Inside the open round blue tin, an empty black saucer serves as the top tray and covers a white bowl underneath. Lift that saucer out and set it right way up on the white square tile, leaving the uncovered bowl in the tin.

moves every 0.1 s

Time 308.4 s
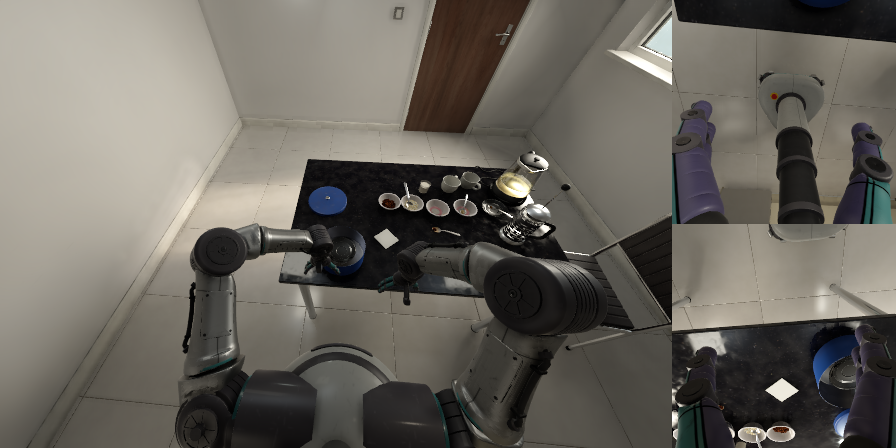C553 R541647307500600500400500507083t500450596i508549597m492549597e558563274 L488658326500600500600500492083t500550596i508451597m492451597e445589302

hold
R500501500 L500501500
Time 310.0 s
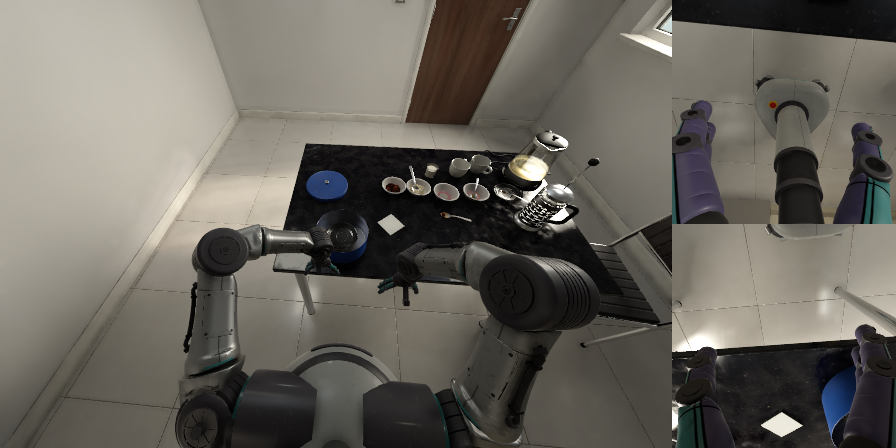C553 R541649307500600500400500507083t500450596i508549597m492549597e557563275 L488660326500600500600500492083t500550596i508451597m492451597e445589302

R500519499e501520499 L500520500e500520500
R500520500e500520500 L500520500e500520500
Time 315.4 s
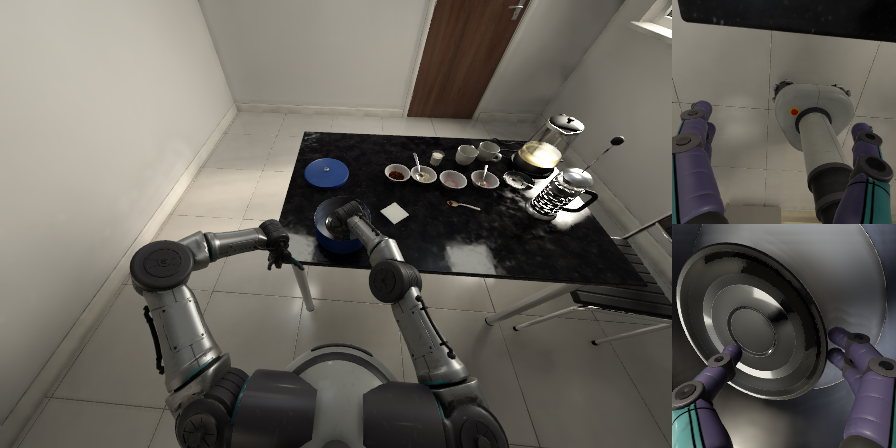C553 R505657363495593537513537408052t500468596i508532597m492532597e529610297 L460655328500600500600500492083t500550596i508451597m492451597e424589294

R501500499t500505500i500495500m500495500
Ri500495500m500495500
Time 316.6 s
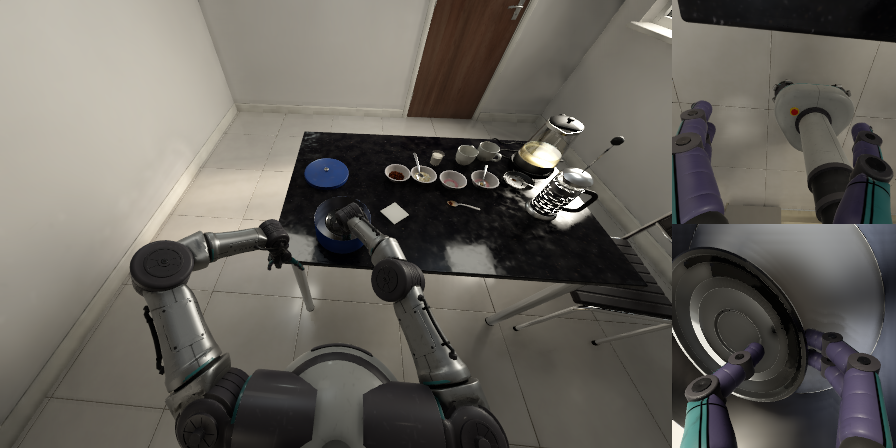C553 R506658363495593537512537408022t500482596i508516597m492516597e530609297 L460655328500600500600500492083t500550596i508451597m492451597e424588294

Rt500506500i500494500m500494500
R500500499t500506500i500494500m500494500
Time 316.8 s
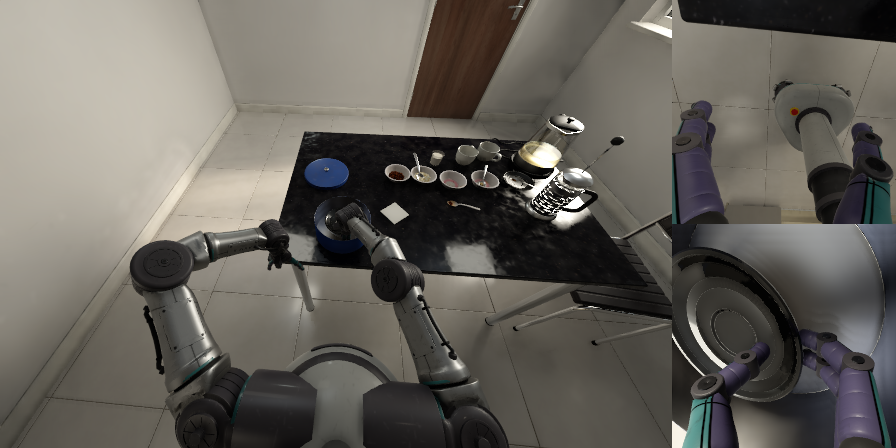C553 R506658363495593537513537408016t500486596i508513597m492513597e530609297 L460655328500600500600500492083t500550596i508451597m492451597e424588294

Rt500506500i500494500m500494500
R500500500t500506500i500494500m500493500
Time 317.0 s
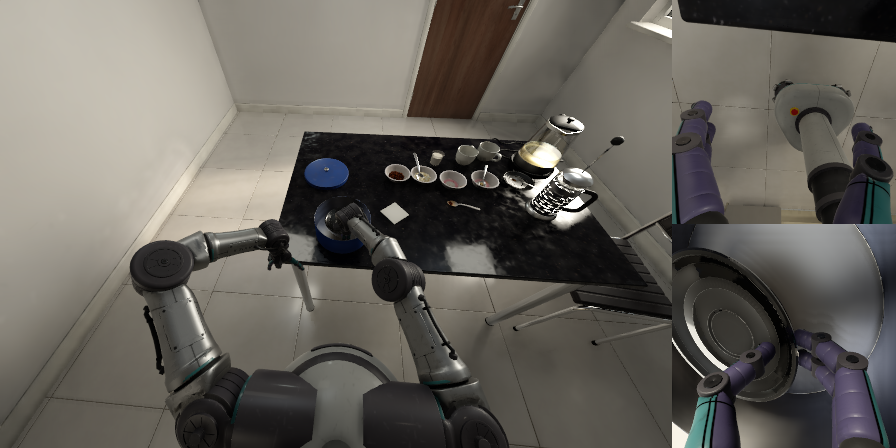C553 R506659363495593537513537408009t500490596i508510597m492510598e531609297 L460655328500600500600500492083t500550596i508451597m492451597e424588294

R500501500t500506499i500493499m500493499
Rt500506500i500493499m500493499
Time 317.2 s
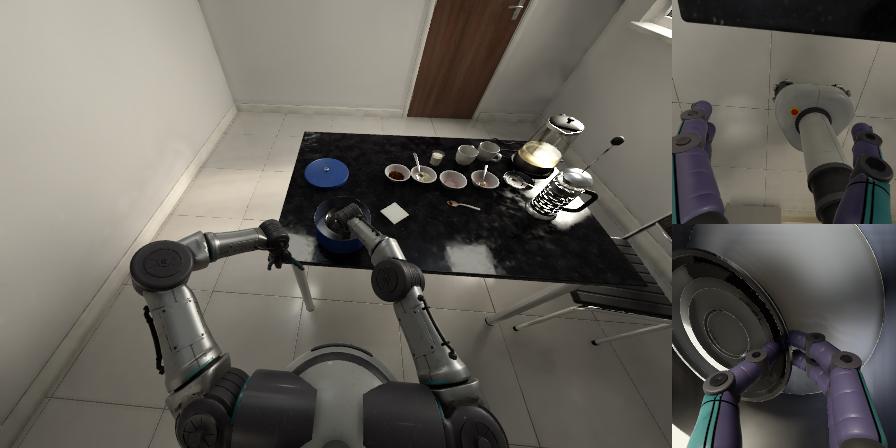C553 R506659363495593537513537408003t500493596i508507597m492507597e530609297 L460655328500600500600500492083t500550596i508451597m492451597e424589294

R500501500t500505500i500494499m500494499
R500501500t500505498i500495498m500495498
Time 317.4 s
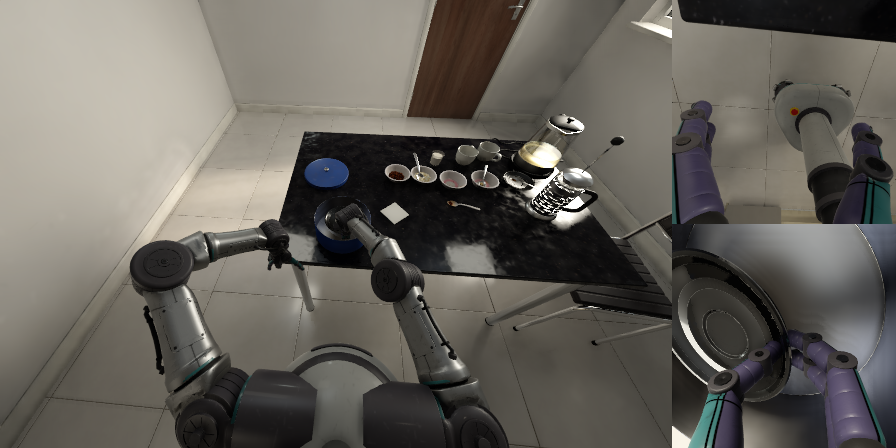C553 R506659363495593537512537408001t500494597i508506598m492506598e530609297 L460655328500600500600500492083t500550596i508451597m492451597e424588294

Rt500514491i500488493m500488493
Rt500521485i500482489m500482489
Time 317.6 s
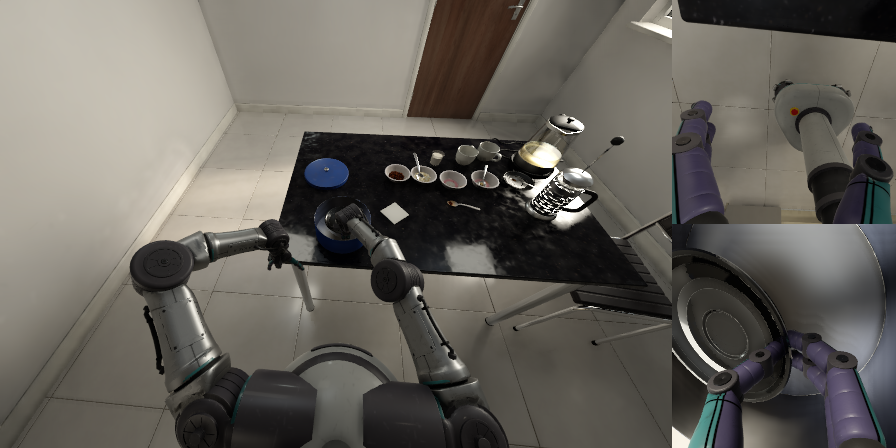C553 R506659363495593537513537408000t500495596i508505597m492505597e530609297 L460655328500600500600500492083t500550596i508451597m492451597e424588294

Rt500521484i500482488m500481488
Rt500521485i500481488m500480488
Rt500520486
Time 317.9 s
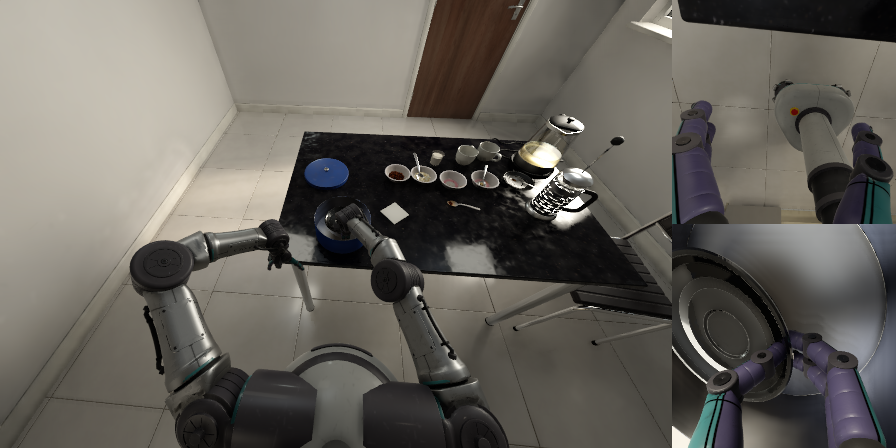C553 R506659363495593537513537408000t500496594i508505597m492505597e530609297 L460655328500600500600500492083t500550596i508451597m492451597e424588294

R501499499500501500500t500519487i500480488
R501496499501501500500
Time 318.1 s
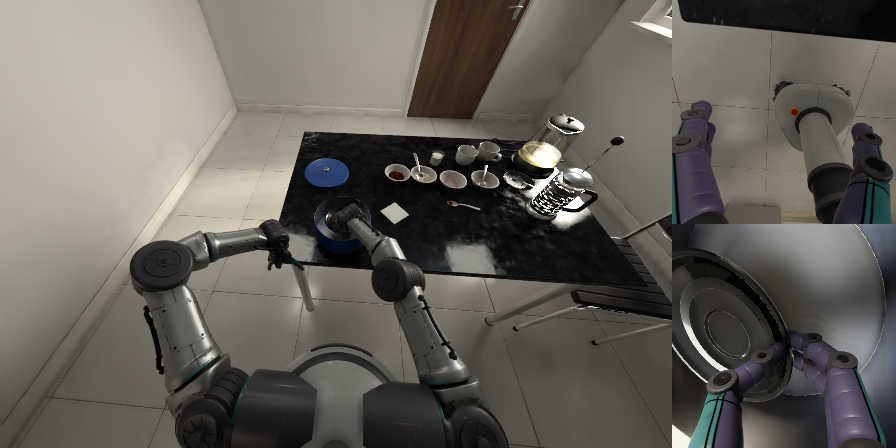C553 R506659363496593538512538408000t500496595i508505597m492505597e531609297 L460655328500600500600500492083t500550596i508451597m492451597e424589294

R501493498
R500491498
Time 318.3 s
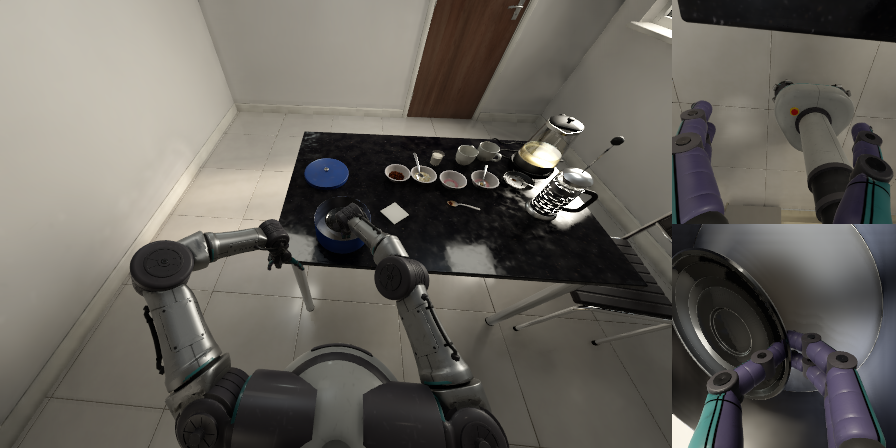C553 R506657363496592538512539408000t500496594i508504597m492505597e532606298 L460655328500600500600500492083t500550596i508451597m492451597e424589294

R500488499501500501500
R500487500503500501500
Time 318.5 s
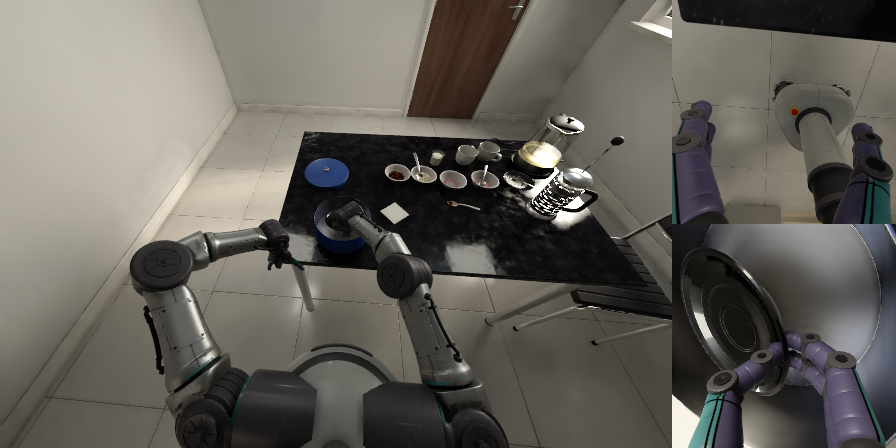C553 R506655363495592539512540409000t500496595i508504597m492504597e533604298 L460655328500600500600500492083t500550596i508451597m492451597e424589294

R500487501509500501500
R500487501515500501500
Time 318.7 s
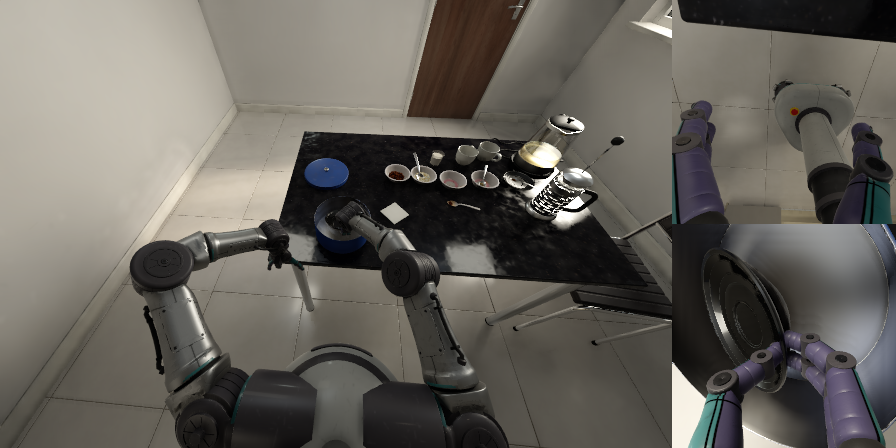C553 R506652363494588547511547413000t500496595i508504596m492504597e534600297 L460655328500600500600500492083t500550596i508451597m492451597e424589294

R500487499518500502500
R500488498519500503500i500483489m500482489e496471491
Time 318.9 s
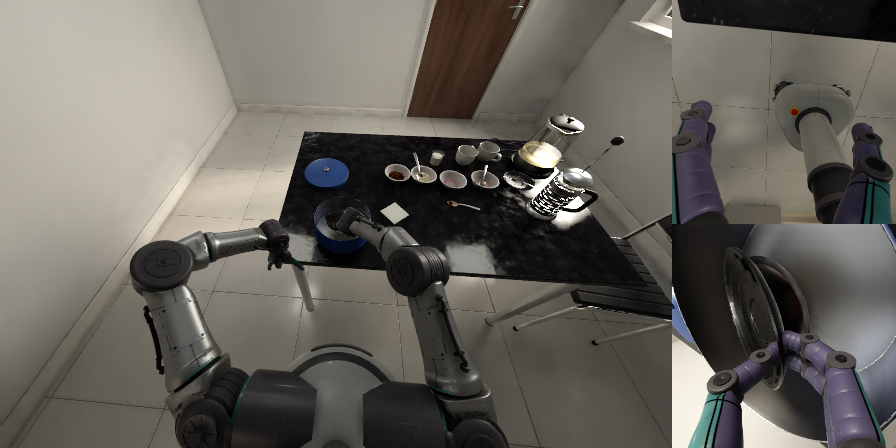C553 R506649363493580559510559420000t500495595i508503596m492503596e535592296 L460655328500600500600500492083t500550596i508451597m492451597e424589294

R500491498516500503500e487478490
R500493499513500502500t500521485i500484491m500484491e478484487
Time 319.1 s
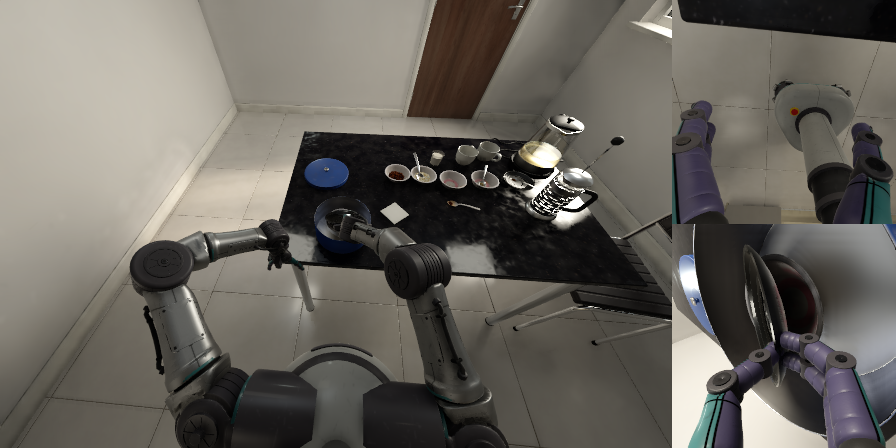C553 R506648363492573568509568427000t500494596i508502595m492503596e533587293 L460655328500600500600500492083t500550596i508451597m492451597e424588294

R500493499512500502500e470488485
R501494499510500501500t500522484i500485492
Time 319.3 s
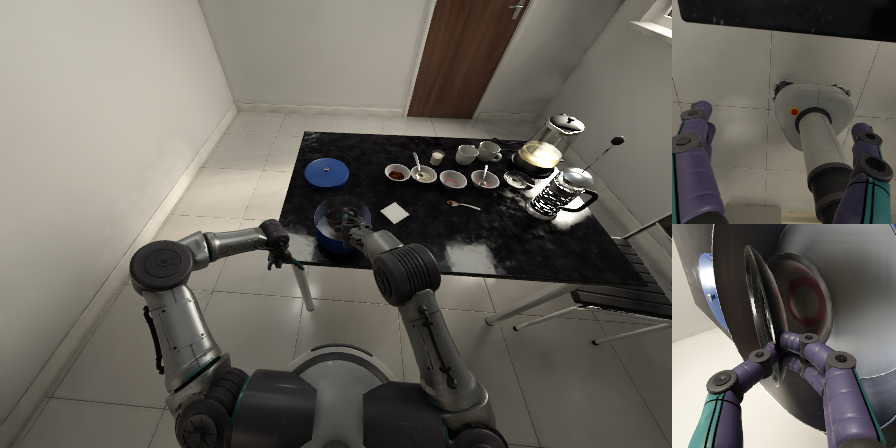C553 R506646363491567573509574433000t500494596i508503596m492503596e527585290 L460655328500600500600500492083t500550596i508451597m492451597e424589294

R501496498508501501500e494496496
R500497499508501502500e513498504
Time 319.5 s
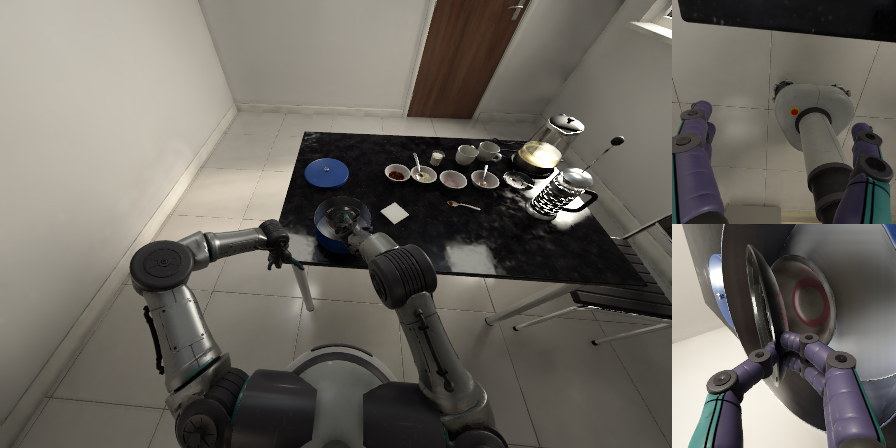C553 R506646363491563577508578437000t500494596i508503596m492503596e525584289 L460655328500600500600500492083t500550596i508451597m492451597e424588294

R499495500508500502500
R500495500509500501500e523502508
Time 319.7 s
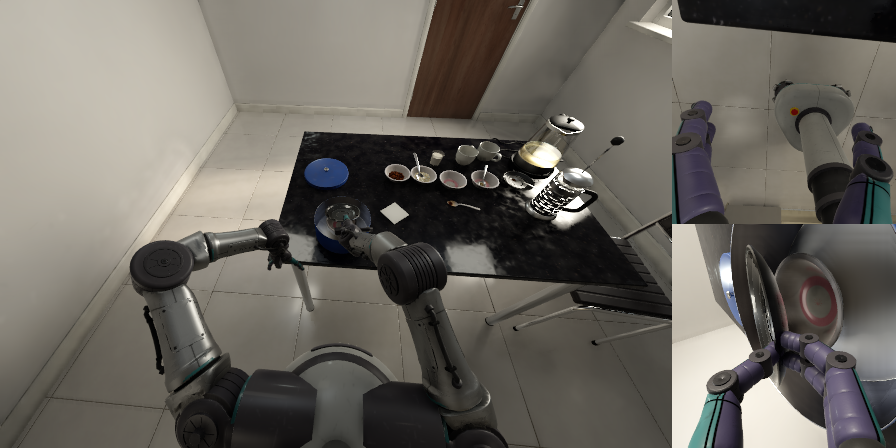C553 R506645363490558581508581442000t500494596i508503596m492503596e529583290 L460655328500600500600500492083t500550596i508451597m492451597e424589294

R500494499512500501500e526505509
R500491499515500502500
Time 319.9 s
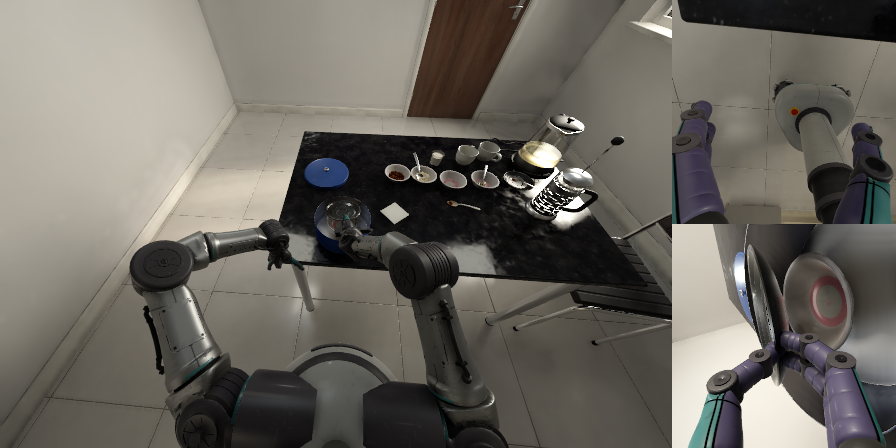C553 R506643362490550586507586450000t500494596i508503596m492503596e534584292 L460655328500600500600500492083t500550596i508451597m492451597e423588294

R499484499511500502500
R500478498
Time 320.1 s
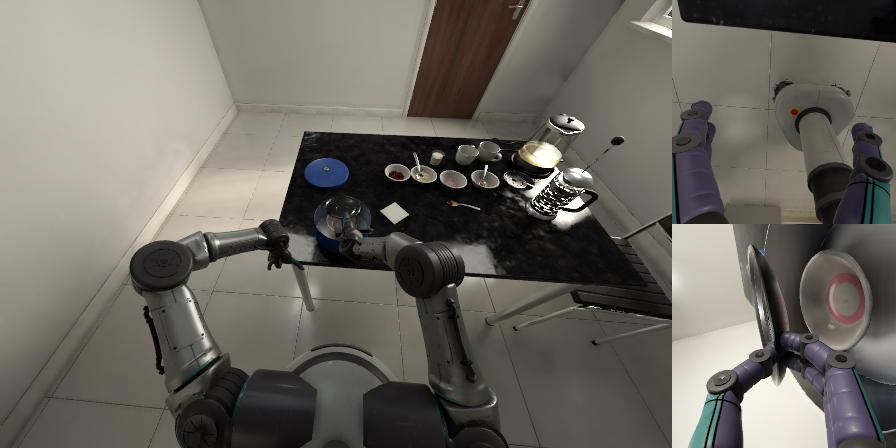C553 R506639362489544589506590456000t500494596i508503596m492503596e537584292 L460655328500600500600500492083t500550596i508451597m492451597e424588294

R500479498
R500484498
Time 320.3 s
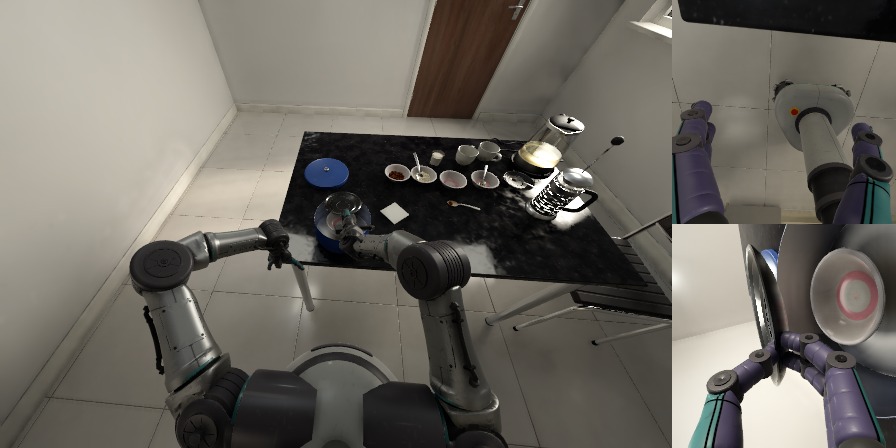C553 R506635362489544589506590456000t500494596i508503596m492503596e537581291 L460655328500600500600500492083t500550596i508451597m492451597e424588294

R500491499t500523483i500485492m500485492
hold
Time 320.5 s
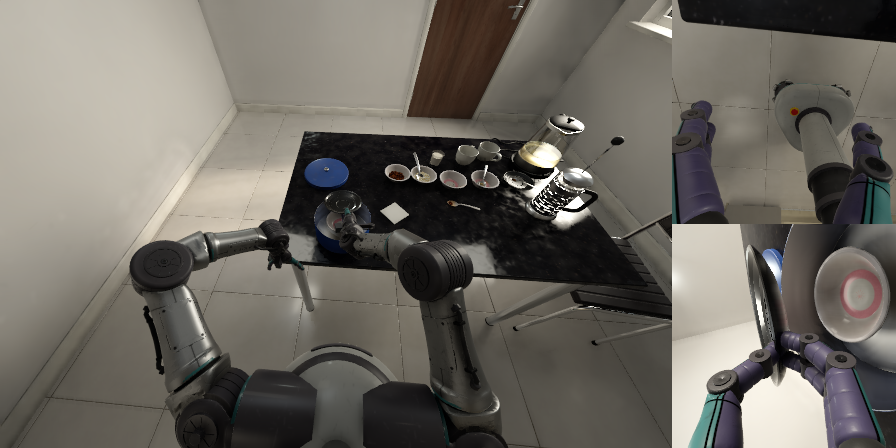C553 R506634362489544589506590456000t500494596i508503596m492503596e536579290 L460655328500600500600500492083t500550596i508451597m492451597e424588294

hold
hold
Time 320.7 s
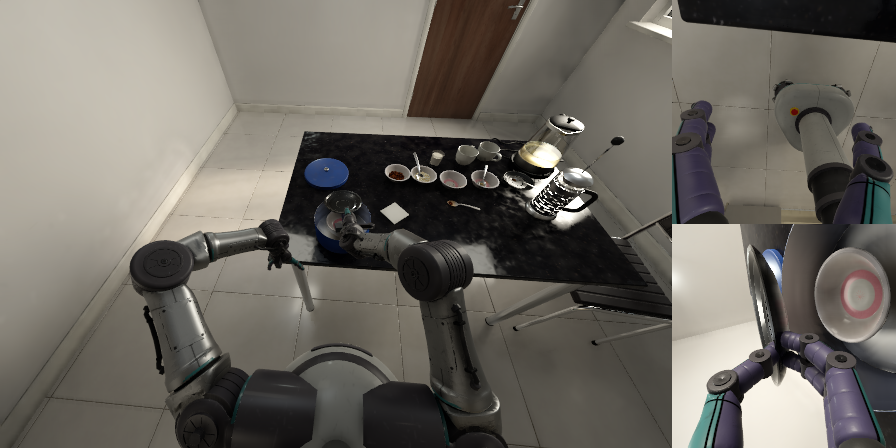C553 R506634362489544589506590456000t500494596i508503596m492503596e536579290 L460655328500600500600500492083t500550596i508451597m492451597e424588294

R505499501500501500500
R511498503500503500500
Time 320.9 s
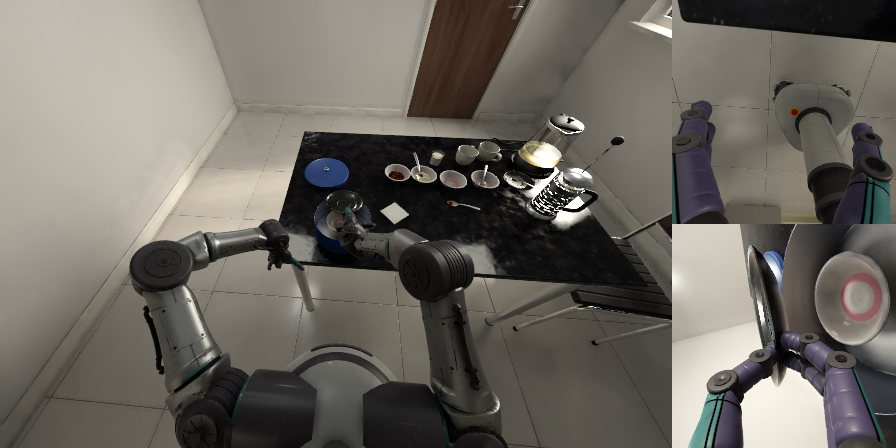C553 R507633362490545589505589456000t500494596i508503596m492503596e537579290 L460655328500600500600500492083t500550596i508451597m492451597e424588294

R520497507501505500500
R528497510501507500500
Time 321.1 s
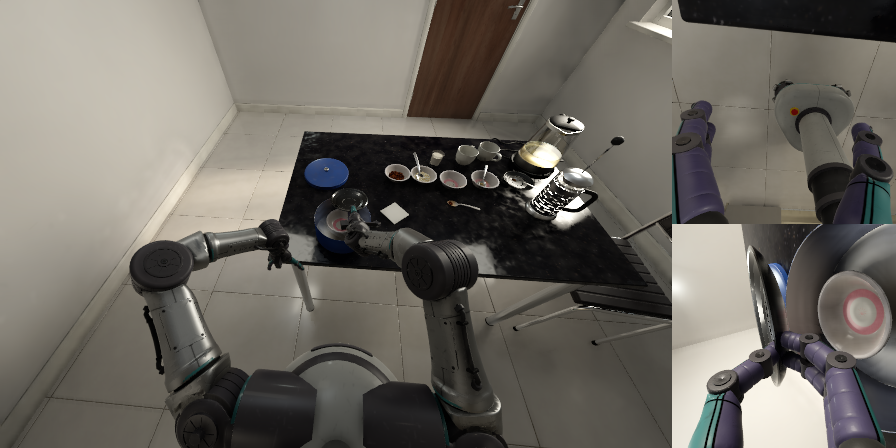C553 R512633364494544590503590456000t500494596i508503596m492503596e538579290 L460655328500600500600500492083t500550596i508451597m492451597e424588294

R537498514500510500500
R543499516500513500500
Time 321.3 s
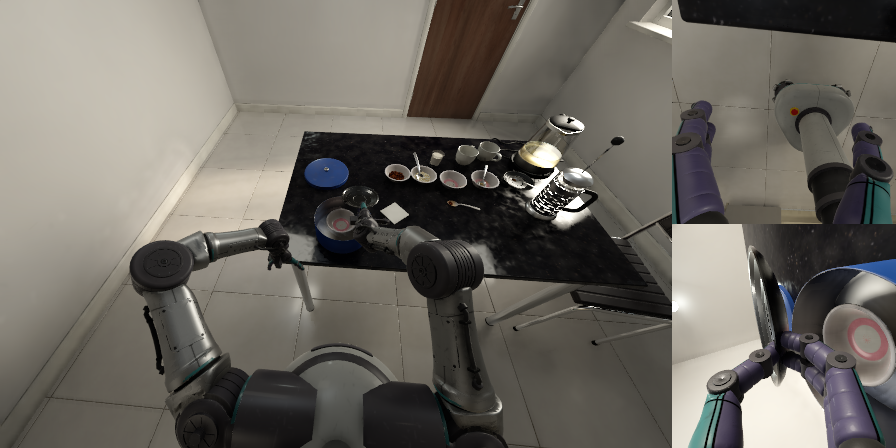C553 R521633368501544590500590456000t500494596i508503596m492503596e540579290 L460655328500600500600500492083t500550596i508451597m492451597e424588294

R547501517500514500500
R547504517500513500500
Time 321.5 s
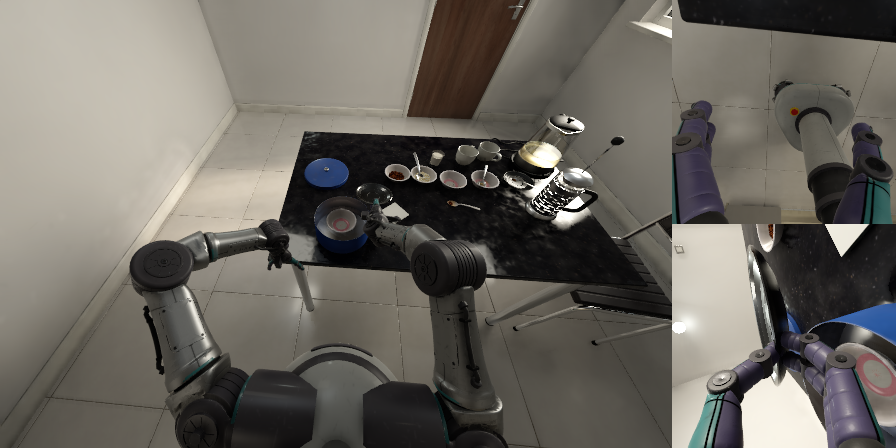C553 R532633371511545589495590456000t500494596i508503596m492503596e542580291 L460655328500600500600500492083t500550596i508451597m492451597e424588294

R546511516500512500500e515517509
R543518515500511500500t500523482i500486493m500486493
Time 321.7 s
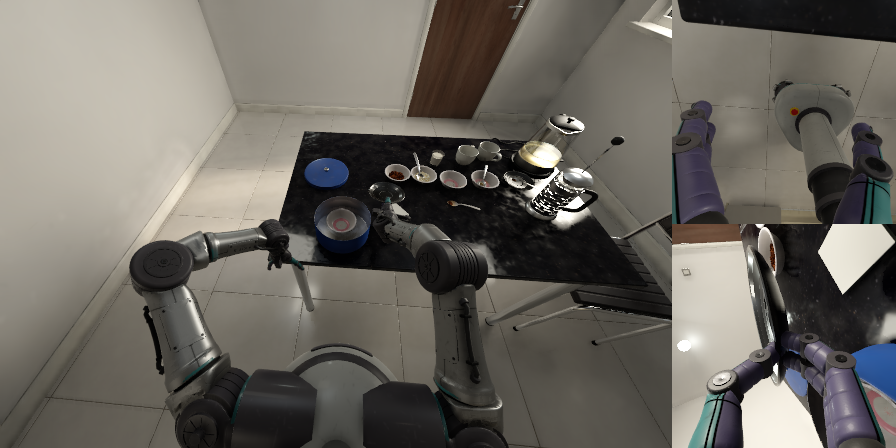C553 R542636375518545587491589456000t500494596i508503596m492503596e545584293 L460655328500600500600500492083t500550596i508451597m492451597e424588294

R536529513499508500500
R526536509499505500500
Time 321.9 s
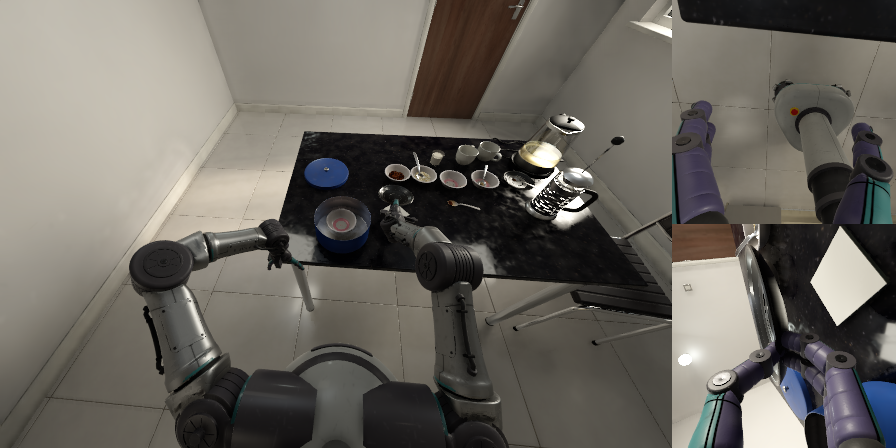C553 R549643378523546586488589456000t500495596i508503596m492503596e548590296 L460655328500600500600500492083t500550596i508451597m492451597e423588294

R516536505498503501500
R508531503498502501500
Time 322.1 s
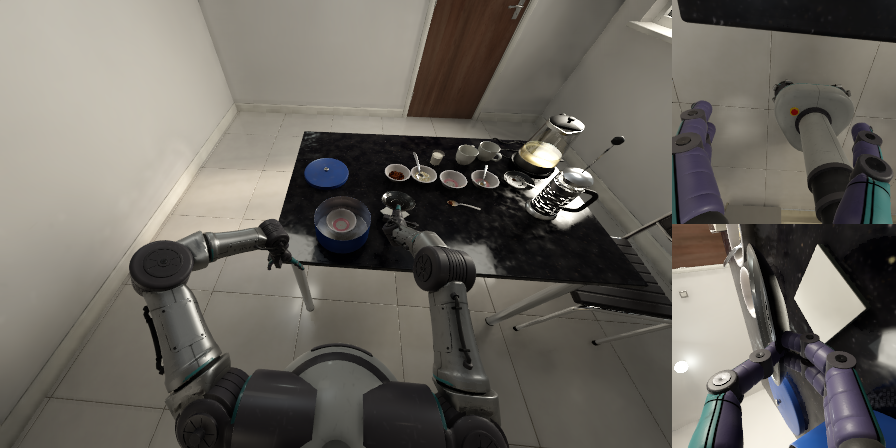C553 R552651379524548585487588454000t500495596i508503596m492503596e549597298 L460655328500600500600500492083t500550596i508451597m492451597e423588294

R503524501498501500500
R501518500
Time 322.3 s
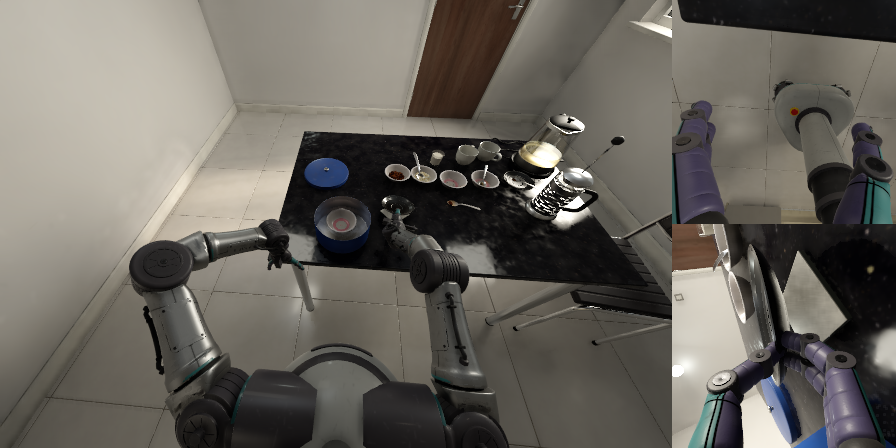C553 R552656379525549584487587453000t500495596i508503596m492503596e549601298 L460655328500600500600500492083t500550596i508451597m492451597e423588294

R500514500499500501500
R500511500499500501500
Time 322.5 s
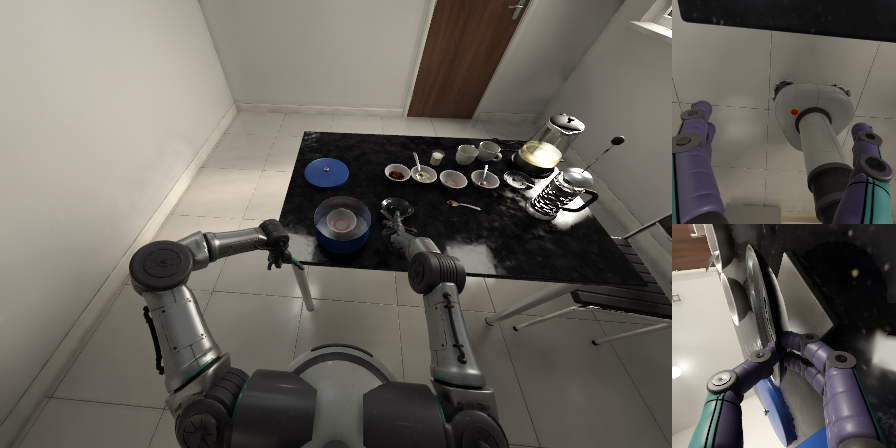C553 R552659379524550583486587452000t500495596i508503596m492503596e548604299 L460655328500600500600500492083t500550596i508451597m492451597e423588294

R500510500499500500500
R500510500498500500500
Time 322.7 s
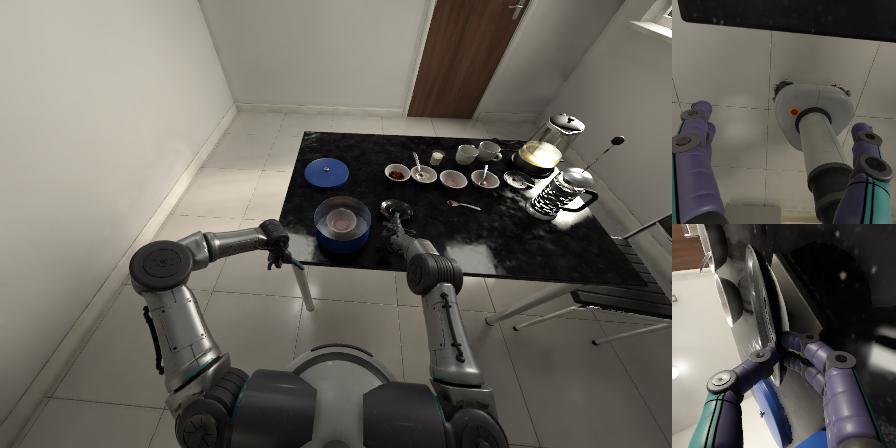C553 R552662379524551583486586451000t500495596i508503596m492503596e548606299 L460655328500600500600500492083t500550596i508451597m492451597e424588294

R500509500
R500508499499500500500
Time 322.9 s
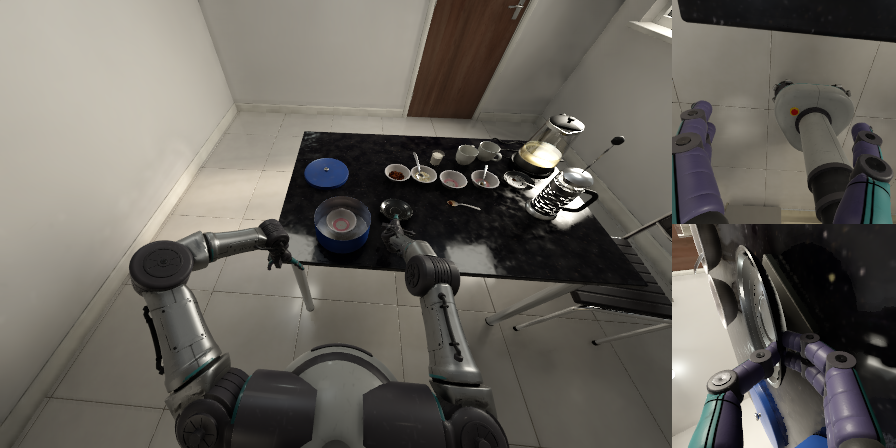C553 R552664379524552582486586450000t500495595i508504596m492504596e548608299 L460655328500600500600500492083t500550596i508451597m492451597e424588294

R500506499499500501500
R500504500
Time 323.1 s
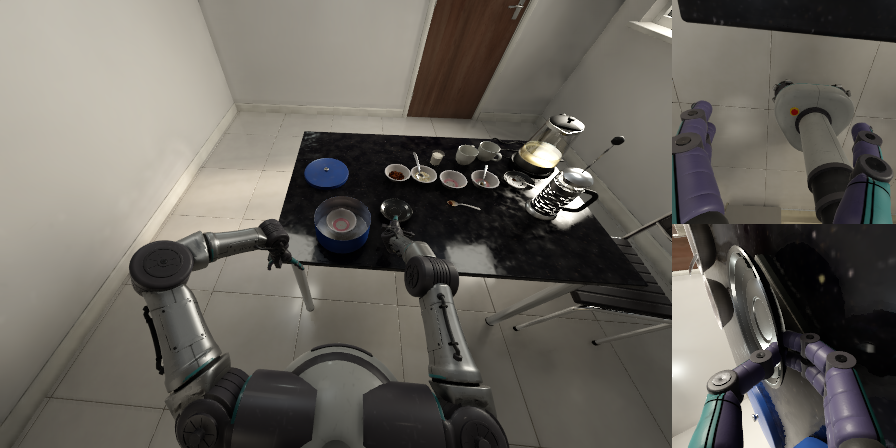C553 R552665379524553582485585450000t500495595i508504596m492504597e548609299 L460655328500600500600500492083t500550596i508451597m492451597e424588294

Ri500485491m500484491
hold
hold
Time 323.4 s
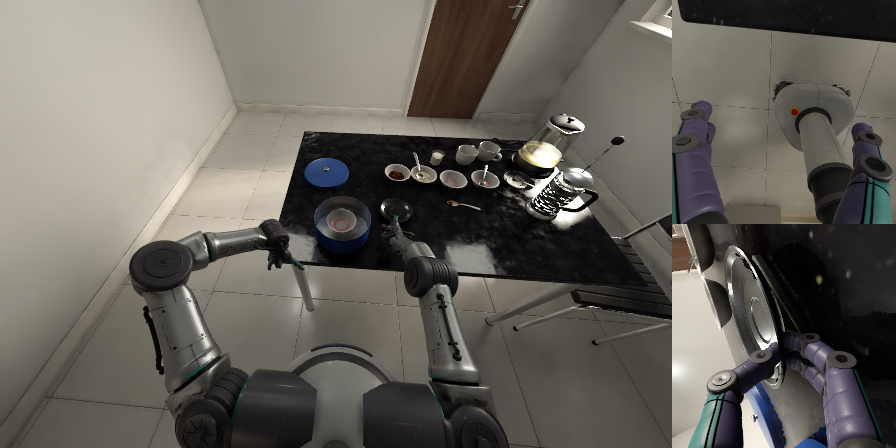C553 R552665379524553582485585450000t500495595i508504596m492504597e548610299 L460655328500600500600500492083t500550596i508451597m492451597e424588294

R500500500499500500500t500512492i500492496m500492496
Rt500501500i500500501m500499500
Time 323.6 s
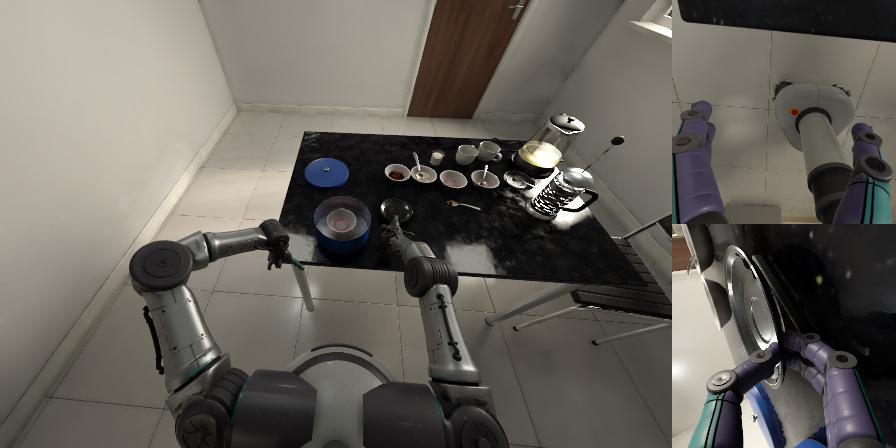C553 R552665379524553581485585449000t500495595i508504596m492504597e547610299 L460655328500600500600500492083t500550596i508451597m492451597e424588294

R500499500500500499500t500499500m500501500
Ri500501500
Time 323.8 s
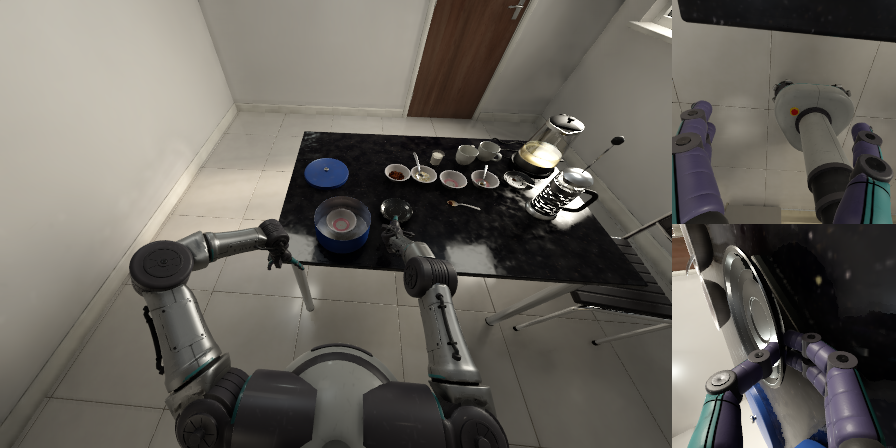C553 R553665379524553581485585449000t500494596i508505597m492505597e547610299 L460655328500600500600500492083t500550596i508451597m492451597e424588294

R499498499t500500499m500501499
R499496497t500500499i500501499
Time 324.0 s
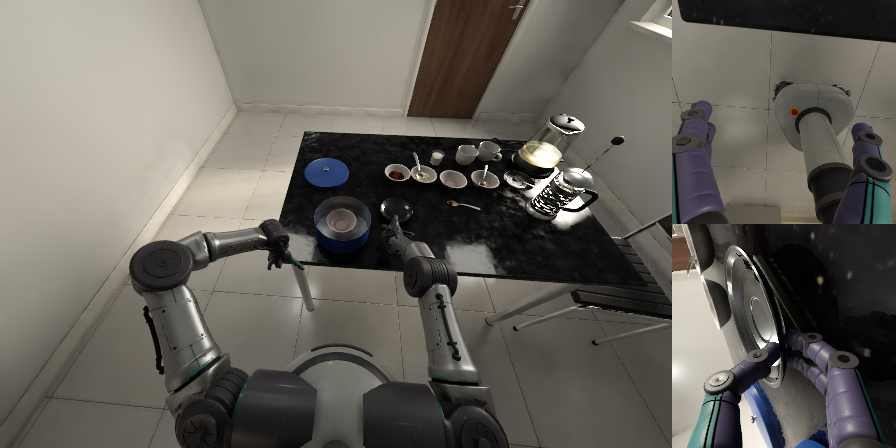C553 R552665379524553581486585449001t500493596i508506597m492506597e547610299 L460655328500600500600500492083t500550596i508451597m492451597e424588294

R499495495t500495500i500505500m500505500
R498493493499500501500t500491500i500510499m500509500
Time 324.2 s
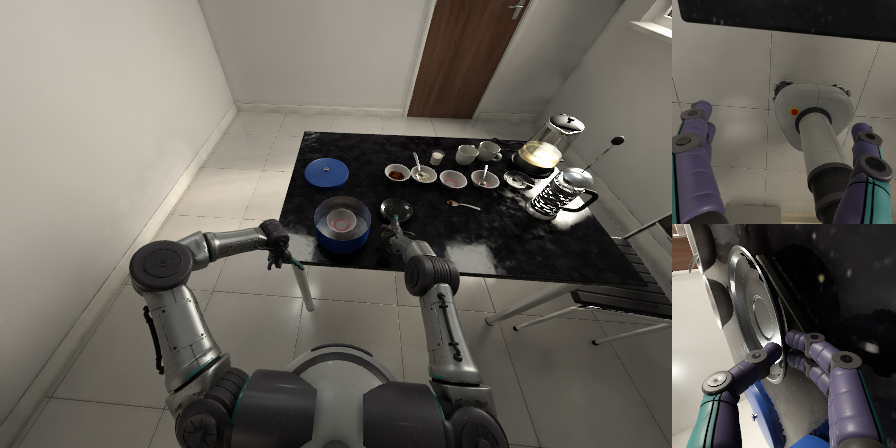C553 R552664378524553581486585449004t500492595i508507597m492507597e548608299 L460655328500600500600500492083t500550596i508451597m492451597e424588294

R496488489497500501500t500488501i500511500m500511500
R496483485495500502500t500488500i500512500m500512500
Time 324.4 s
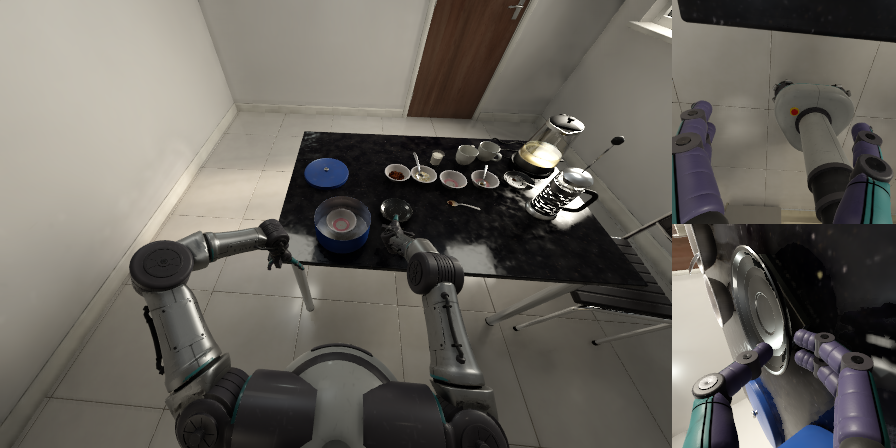C553 R551662376524555580485584447017t500485596i508514596m492513597e548603299 L460655328500600500600500492083t500550596i508451597m492451597e423588294

R495476481492500503500t500488500i500512500m500512500e503462492
R494470479490500503500t500488500i500512500m500512500e500458488
